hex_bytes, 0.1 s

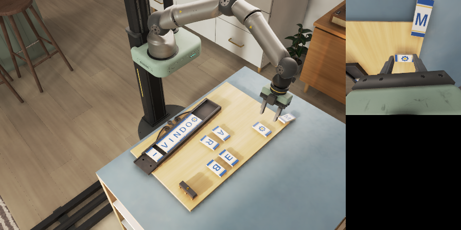R 320 1021 878, -17 97 -16, 73 2 -68, 52. Base. Camera 1091, -5 75 66, 100 7 0

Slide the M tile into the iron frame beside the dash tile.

90187C7C88067E68AF876800800800
